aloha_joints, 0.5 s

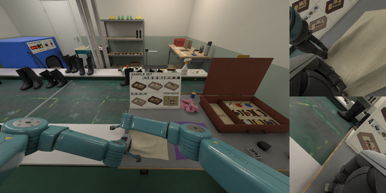R joints 64 -9 -86 58 24 -70 78, 530 95 17, 1 0 -100, 100 0 1, 0, tips 12 52 119, 21 46 122, 4 59 127. L joints 73 31 -111 120 19 -81 106, 392 93 14, 1 -1 -100, -100 0 -1, 0, tips 16 -40 123, 21 -55 124, 4 -54 123. Torso joints 382. Base. Head 0 37. Camera 130 0 581, 80 0 -60, 0 -100 0
[1.275, 0.541, -1.937, 2.094, 0.339, -1.413, 1.852, 0.00, 0.016, -0.040, 0.123, 0.021, -0.055, 0.124, 0.004, -0.054, 0.123, 1.122, -0.154, -1.507, 1.020, 0.411, -1.224, 1.360, 0.00, 0.012, 0.052, 0.119, 0.021, 0.046, 0.122, 0.004, 0.059, 0.127, 0.382, 0.000, 0.000, 0.000, 0.001, 0.649]

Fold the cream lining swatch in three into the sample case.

[1.410, 0.507, -2.023, 2.151, 0.428, -1.424, 1.937, 0.00, 0.017, -0.053, 0.117, 0.021, -0.045, 0.120, 0.004, -0.053, 0.122, 1.152, -0.123, -1.481, 1.084, 0.436, -1.269, 1.341, 0.00, 0.017, 0.057, 0.117, 0.020, 0.043, 0.121, 0.005, 0.049, 0.122, 0.381, 0.000, 0.000, 0.000, 0.003, 0.648]
